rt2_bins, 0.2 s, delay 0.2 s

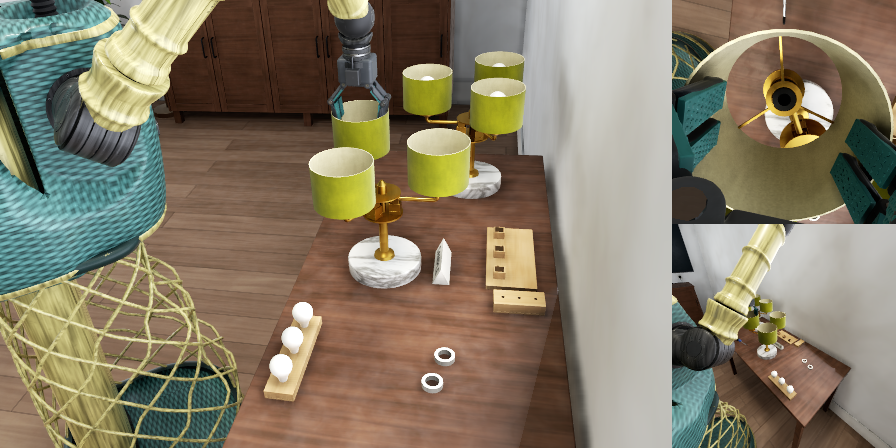R 649 -139 352, 0 0 -100, 72 -70 0, 98. Base. Camera 0 -1370 937, 35 77 -53, 89 -46 -7

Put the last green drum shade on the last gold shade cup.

0 128 128 128 128 128 128 29 128 128 128
